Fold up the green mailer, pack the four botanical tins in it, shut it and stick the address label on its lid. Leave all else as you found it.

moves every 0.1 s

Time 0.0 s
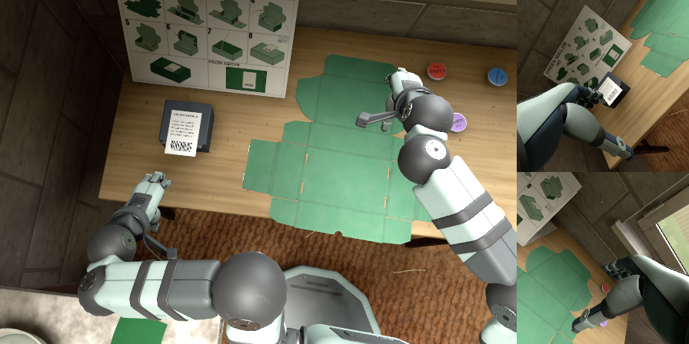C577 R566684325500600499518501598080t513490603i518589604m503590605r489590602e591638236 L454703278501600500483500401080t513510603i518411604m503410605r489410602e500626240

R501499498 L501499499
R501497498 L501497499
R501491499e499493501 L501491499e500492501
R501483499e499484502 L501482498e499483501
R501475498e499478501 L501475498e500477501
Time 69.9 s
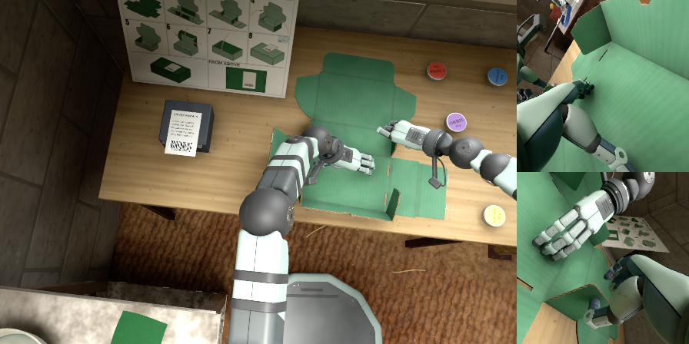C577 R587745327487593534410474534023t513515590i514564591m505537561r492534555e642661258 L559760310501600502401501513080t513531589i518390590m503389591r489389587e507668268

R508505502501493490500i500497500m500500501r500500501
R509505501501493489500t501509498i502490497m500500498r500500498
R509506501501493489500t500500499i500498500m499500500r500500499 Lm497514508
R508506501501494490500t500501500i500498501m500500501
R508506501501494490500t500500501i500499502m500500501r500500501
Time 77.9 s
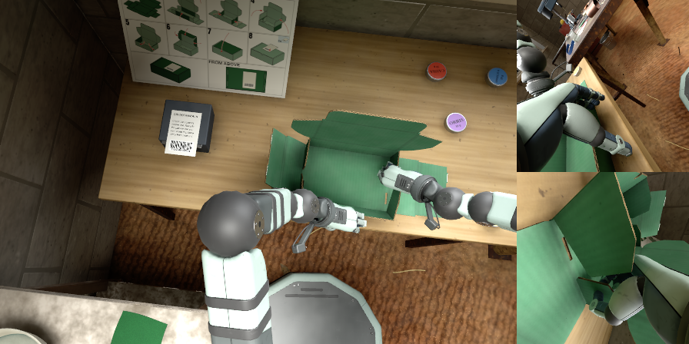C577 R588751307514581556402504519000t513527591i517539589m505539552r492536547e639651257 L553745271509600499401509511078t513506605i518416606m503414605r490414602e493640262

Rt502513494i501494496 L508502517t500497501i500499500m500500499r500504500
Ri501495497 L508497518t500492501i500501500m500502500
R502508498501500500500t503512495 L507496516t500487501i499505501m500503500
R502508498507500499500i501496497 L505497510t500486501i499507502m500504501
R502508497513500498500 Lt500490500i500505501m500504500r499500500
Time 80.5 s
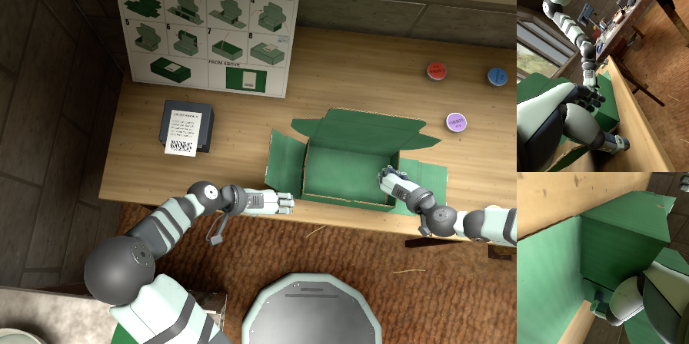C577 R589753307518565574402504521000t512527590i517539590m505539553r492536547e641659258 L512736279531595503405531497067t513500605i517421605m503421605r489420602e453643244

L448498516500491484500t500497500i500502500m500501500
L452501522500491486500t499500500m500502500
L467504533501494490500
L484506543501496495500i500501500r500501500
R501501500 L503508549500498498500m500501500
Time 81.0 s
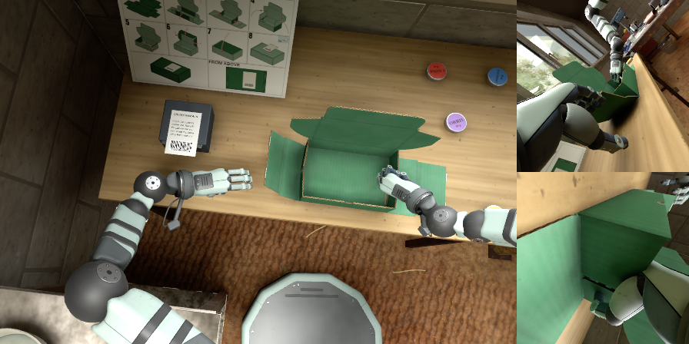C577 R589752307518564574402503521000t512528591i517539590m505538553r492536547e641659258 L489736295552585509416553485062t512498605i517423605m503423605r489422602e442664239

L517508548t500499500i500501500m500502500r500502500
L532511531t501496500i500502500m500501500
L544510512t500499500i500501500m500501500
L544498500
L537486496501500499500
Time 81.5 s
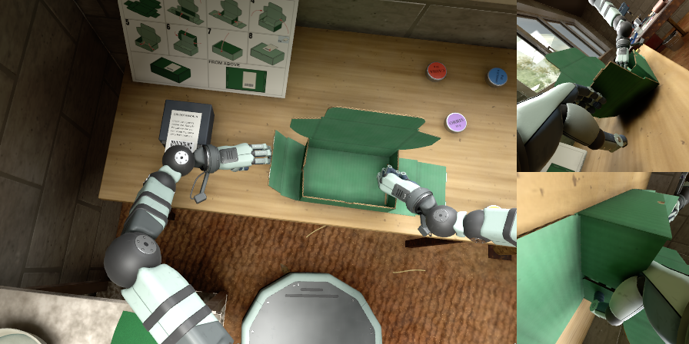C577 R589752307518564574402503521000t512527590i517539590m505539553r492536547e641659258 L505740308552585509417553484059t512496605i517425605m504424605r489424602e451671250

L534483494501501496500
L535487494501503494500t500499500i500501500
L536493495501506493500t500499500
L537499497501510493500t501500500r500501500
L536505497501512493500t501500500m500501500
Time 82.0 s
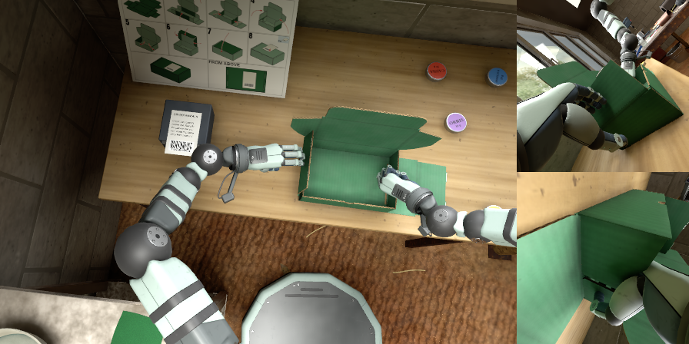C577 R589752307518564574402503521000t512528590i517539590m505538553r492536547e641659258 L523735306561579506421561492058t513496605i517426605m503425605r489424602e457671254

L533508497501511494500t500499500i501501500m500502500r500502500
L523508498500509497500t500497500i500501500m500501500r500502500
L515506499500508501500t500491500i500504500m500502500r500503500
L510505500501507506500t500486499i500507500m500504499
L508505500501507511500t500487499i500507500m500505500r500503500
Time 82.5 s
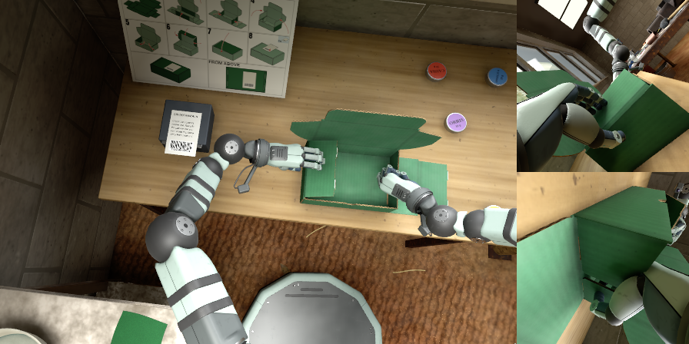C577 R589752307518564574402503521000t512527590i517539590m505539553r492536547e641659258 L533738306565576496424565504049t513491605i517430605m503427605r489427602e466680259

L507506500501507516500t500503500i500499500m500503500
L507506500502507518500t500505500i500501500
L506507500503505518500t500504500r500504500
L505508499503502517500t500499500i500502500m500502500r500502500
L503509499503500517500t499500500i500501500m500500501r500505500
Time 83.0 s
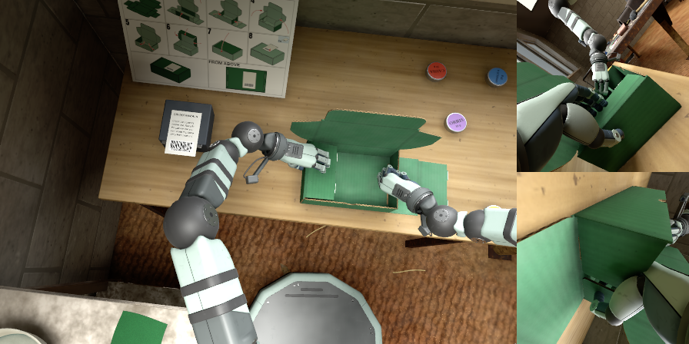C577 R589752307518564574402503521000t512527590i517539590m505539553r492536547e641659258 L536742306538592493409539515043t513488604i517433605m503431605r489431602e476667264

L502509499503500516500t500495500i500503500m500501500r500505500
L500506499502500510500t500494500i500503500m500501500
L500502499501500504500t500493500i500504500m500503500r500503500
L499501500i500504500m500503500r500503500
Lt500495500i500505500m500503500r500504500
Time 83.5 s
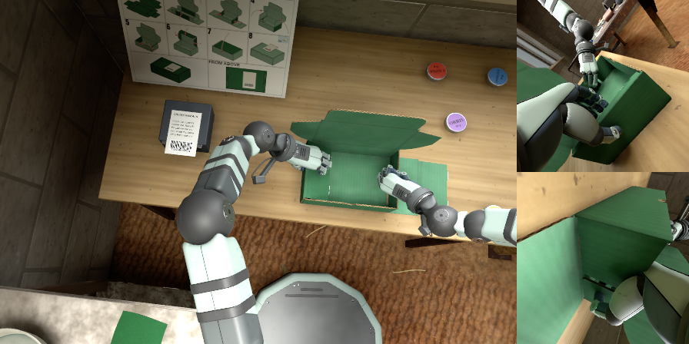C577 R589752307518564574402503521000t512527590i517539590m505539553r492536547e641659258 L536745306524597496404524516035t513482604i517435605m503433605r490437602e482660265

L500500499t500495499i500506499m500503499
Lt500495499r500503500
Lt500494499m500502500
L500502499500500501500i500505500
L500505499501500504500
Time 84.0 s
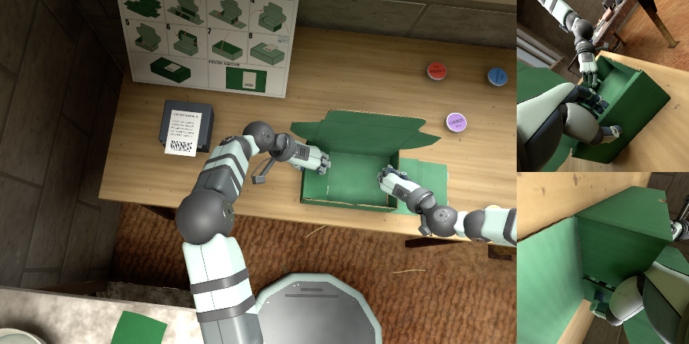C577 R589752307518564574402503521000t512527590i517539590m505539553r492536547e641659258 L536745306524597496404524516032t513482604i517437605m504436605r489440602e482660265

L499509500501500507500m500501500
L499510499501500508500t500494499i500505499m500502500
L500513499502500510500
L501514499502500513500t500495499i500505500m500502500
L502515499503500516500t501494499i500505500m500502500e525492502
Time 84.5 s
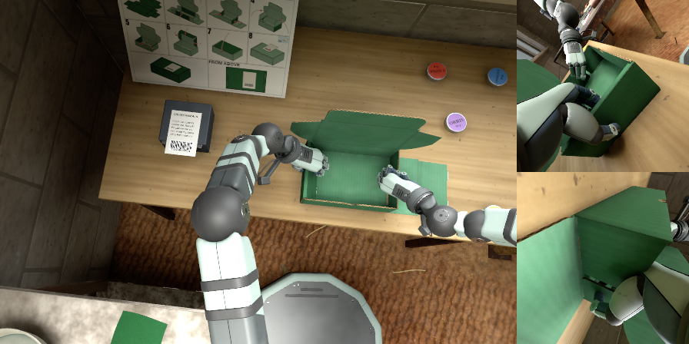C577 R589752307518564574402503521000t512527590i517539590m505539553r492536547e641659258 L535750306507600499402507517025t513477604i517440605m504439605r490441602e489657266

L503516499503500517500t501493498i500506499
L502511498502500512500t501492498i500506498m500503499r500501500
L498504499500500502500t500490498i500507499
L495500499499500494500t500487497i500507499
L493500500499500492500t500486497i500508499r500501500
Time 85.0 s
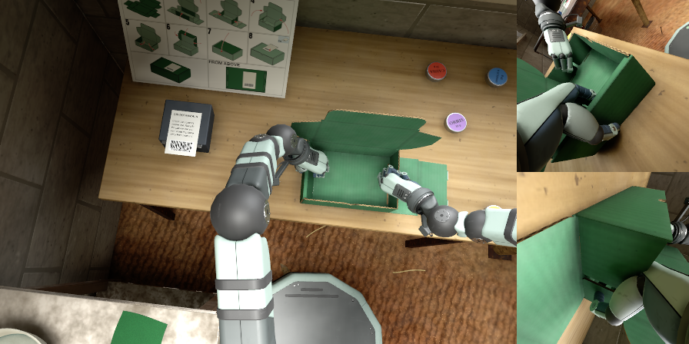C577 R589752307518564574402503521000t512527591i517539590m505538553r492536547e641659258 L536753306495600501402495517024t513477604i518440605m504440605r490442602e494655267

L493500500499500493500i500510498m500503500
L494499500499500494500t501487496i500512497m500504499r500502500
L495499499499500494500t501487496i499514497m500506499r500503499
L496499499499500494500t501486495i499515496m500506498
L497499500499500493500t501485495m500506498r500504499
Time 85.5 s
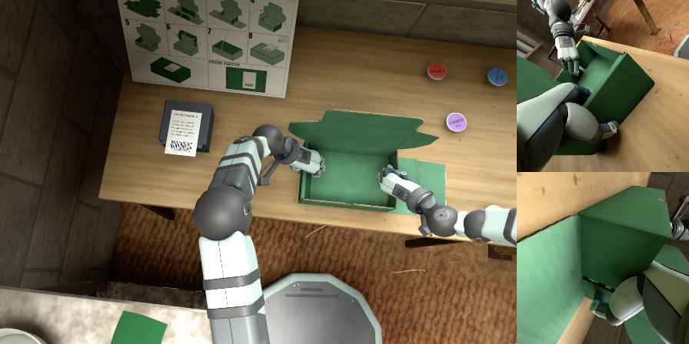C577 R589752307518564574402503521000t512528591i517540590m505538553r492536547e641659258 L534753307506600499402506517021t513474603i517440606m503441605r489442602e488659267

L498499500499500493500t501484495i500515496m500506498
L499498499499500493500t501483494i500515495m500506498
L499498499499500494500t501482494i500515496
L500499499499500494500t502482493i500515495m500505498r500503500
L500499499499500494500
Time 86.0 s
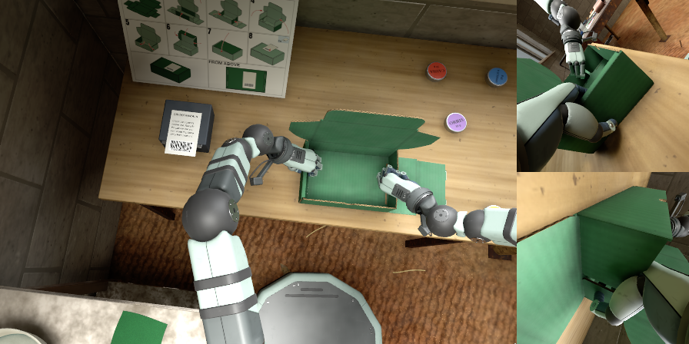C577 R589752307518564574402503521000t512528591i517540590m505538553r492536547e641659258 L533753307516599497403517516014t513471603i518445605m503444604r489445601e483664266

L500499499499500495500t502482493i499515495m500505499r501503499
Lt502482493i499515495r501504499
Lt502481492i499516494m501505499
L502499499500500499500t502482492i499514495m500504499r500501500
Lt502480491i499515494m500504499r500501500
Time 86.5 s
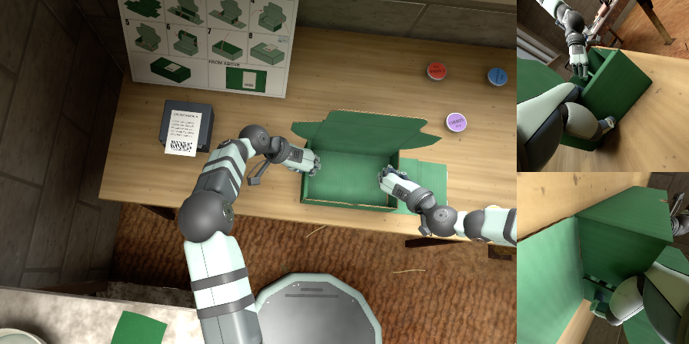C577 R589752307518564574402503521000t512528591i517539590m505538553r492536547e641659258 L533753307522598496404522516004t513467602i518450604m504449603r490449601e481666266

Lt502478490i499515494m500504499
L501500499503500499500t503476488i499516493m500505498
L501501500509500499500t502479490i499514494
L501501502514500498500t502484494i501512496m500503499
L501502503516500498500t502488495i502510497m501502499
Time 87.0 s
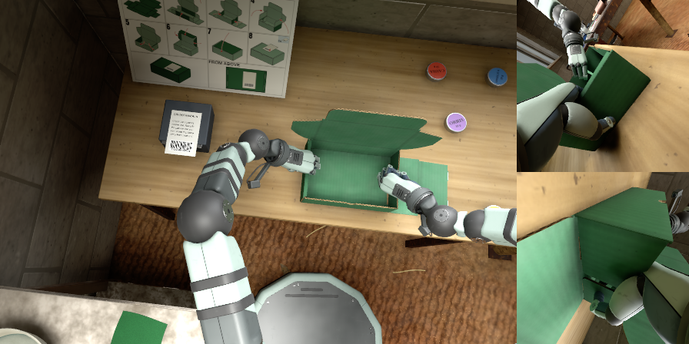C577 R589752307518564574402503521000t512528591i517539590m505539553r492536547e641659258 L533754308523597507404522518004t513466602i516450604m503450604r490449601e481664266

L501503503517500498500t501490496i501509497
L500504503517500498500t500491497i499508497
L500506503514500497500t499493497m500502499
L500509502510501496500t499493498i500507498r499500500
L499511502507501496500t499493498i500506498m500501500
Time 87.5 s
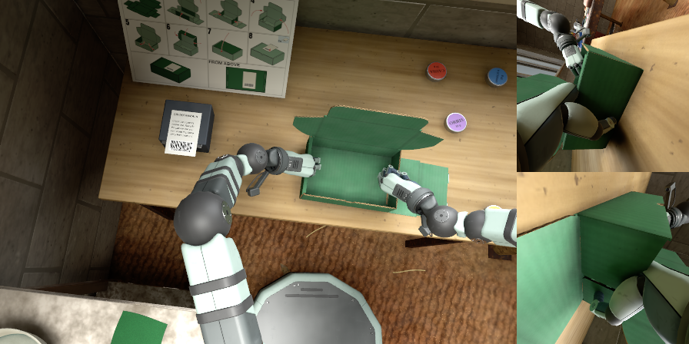C577 R589752307518564574402503521000t512527591i517539590m505539553r492536547e641659258 L534754310528591531405521524005t514468603i517451604m504450603r490449601e480662265

Rt502512494i501495496 L499514502506501496500i500505499
L498516501505501496500t500490497m500500501
Li500504499
L497516500t499490497m500499500
Li500503499
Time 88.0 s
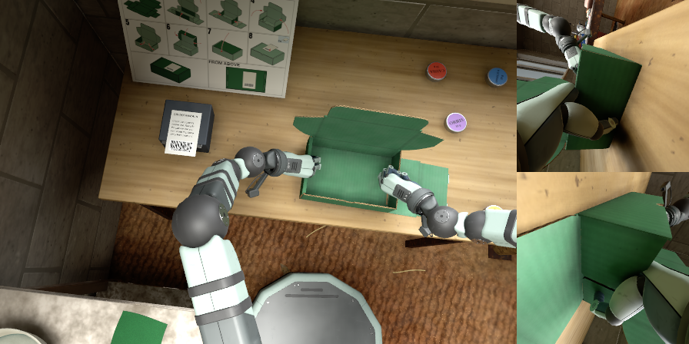C577 R589752307518564574402503521000t512527591i517539590m505539553r492536547e641660258 L535754311531588536406523525006t515470604i518452604m504450604r489449601e479665265

hold
hold
Lt499494498i500502499
Lt500499500i500501500
Lt500501500i500499500r500499500
Lm500499500
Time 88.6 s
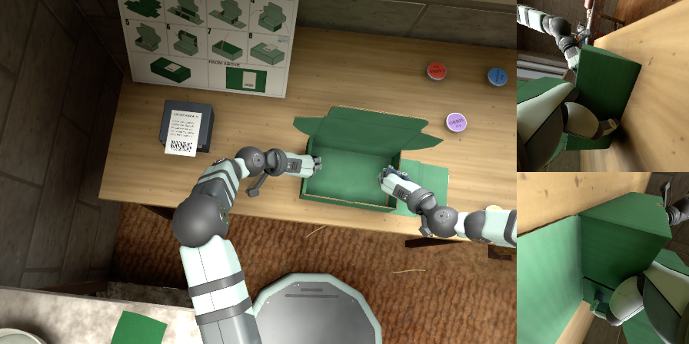C577 R589752307518564574402503521000t512527591i517539590m505539553r492536547e641660258 L535754311532588535406524526009t515472604i518451604m504449604r489449601e479665265

Lt500500499i500498500m500498500r500498500
Lt500500499m500498500r500498500
Lt500503500i500495500m500495500r500495500
Lt499507501i500490501m500494501r500494501
Lt497509501i500489501r500495501
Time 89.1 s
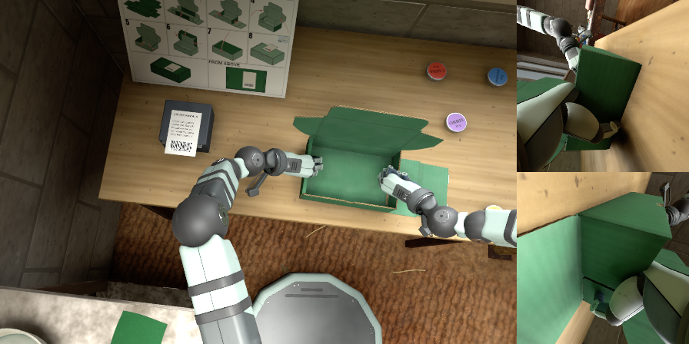C577 R589752307518564574402503521000t512527591i517539590m505539553r492536547e641659258 L535754311533588535407525526018t515476604i518445605m504444604r489444601e479666265

Lt498506500i500491500m500497501r500497501
Lt498502500i500494500r500498500
hold
L496505499499500503500i499499500m500499500
L498483498495498507500i499501500
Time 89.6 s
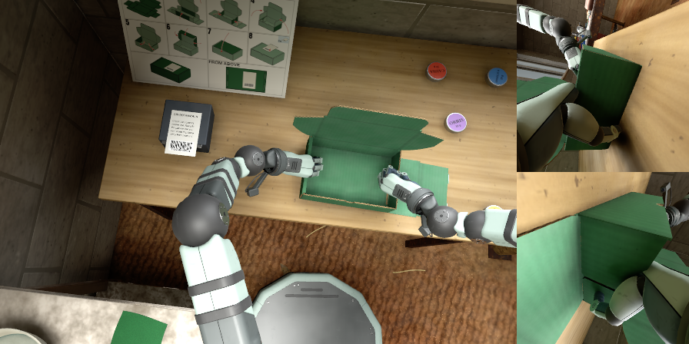C577 R589752307518564574402503521000t512527591i517539590m505539553r492536547e641659258 L534754311532589534406524526030t513481604i518436605m504441605r489440602e479665265

L501461498493497508500t500501500m500498500r500498500
L504448497492497508500i500502500e505449490
L508454494492498508500t500504500i501499500m500496500r500496500
L517467493493498507500i501499500
L526482492493498507500t500504500i500498500m500497500r500497500
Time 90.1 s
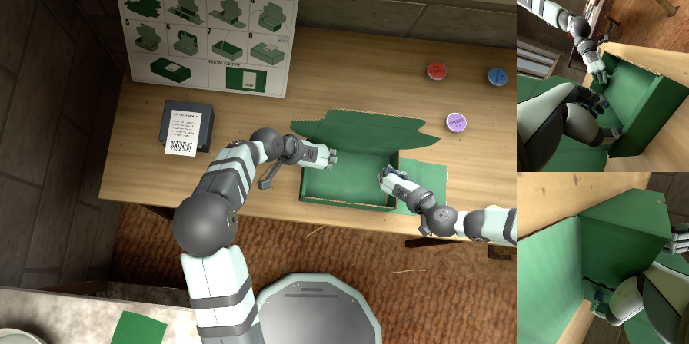C577 R589752307518564574402503521000t512528590i517539590m505539553r492536547e641659258 L539734308516596521402512518035t512484604i518436605m504437605r489436602e484643261

L533493492493498506500t500504500i500497500m500496500r500496500
L532505492493498506500i500498500r500497500
L523519494493498506500t500505500i500495500m500495500r500495500
L513529497493498506500t500502500i500498500m500498500r500498500
L505535499494498506500t500505500i500496500m500496500r500496500
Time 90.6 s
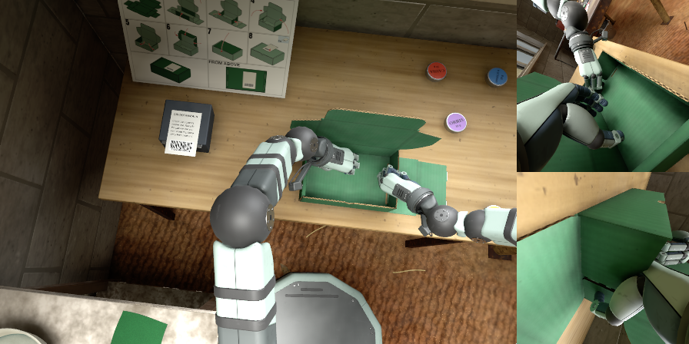C577 R589752307518565574402503521000t512528590i517539590m505538553r492536547e641659258 L551741306505600509401503514045t512489604i518432605m504432605r489431602e497644264

L502536500494498506500t500502500i500498500m500498500r500498500
L500536500494498506500t500505500i500495500m500495500r500495500
L500531500495498505500t500506500i500494500m500494500r500495500
L500521499
L500514499i500498500m500498500
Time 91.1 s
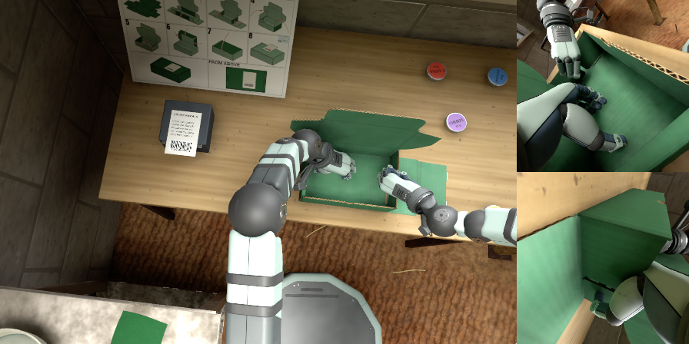C577 R589752307518564574402503521000t512528590i517540590m505538553r492536547e641659258 L551755306497600501401497511057t512496604i518426605m504426605r489425602e502657268

L499514498
L498517498i500497500m500498501
Lm499497501
Li499496501m499496501
Li499495501m499495501
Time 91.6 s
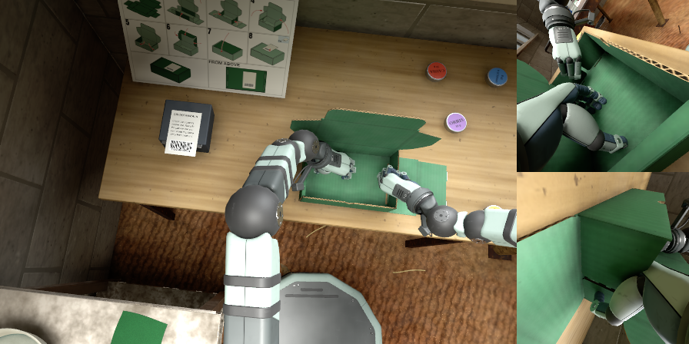C577 R589752307518564574402503521000t512528590i517540590m505538553r492536547e641660258 L551756306500600501401500512057t512497604i518427605m504427604r489425602e501659268

Lt501500500
Rt501507497i501497498 Lm499495501
Rt500501500i500499500m500500501 Li499494500m499495501
Rt500499500i500501500m500500501 Lm499495501
Rm500500499 L499516498m499494501
Rt501499499i500502500m500500499 Li499493500
hold
